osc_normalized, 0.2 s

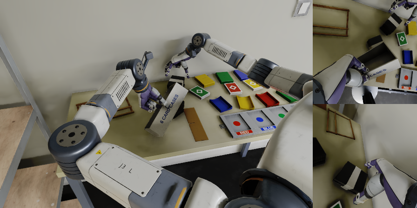R 742 -323 85, 0 0 -100, 86 52 0, 96, tips 15 -12 123, 24 106 124, 7 106 125, -10 40 66, -22 40 59. L 535 -45 148, -63 -49 -60, -70 3 71, 0, tips 14 -39 124, 25 -50 126, 7 -52 125, -10 -43 56, -22 -42 51. Base. Camera 69 378 671, 60 -49 -63, -65 -76 -3

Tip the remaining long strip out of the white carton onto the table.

[0.000, 0.000, 0.000, 0.000, 0.000, 0.000, -1.00, 0.000, 0.000, 0.000, 0.000, 0.000, 0.000, 0.000, 0.000, 0.000, 0.000, 0.000, 0.000, 0.000, 0.000, 0.000, 0.043, 0.107, -0.022, 0.067, -0.198, -0.079, 1.00, 0.007, 0.001, -0.003, 0.000, 0.000, 0.000, 0.001, 0.010, -0.005, 0.000, 0.000, 0.000, 0.000, 0.000, 0.000, 0.000, 0.000, 0.000]
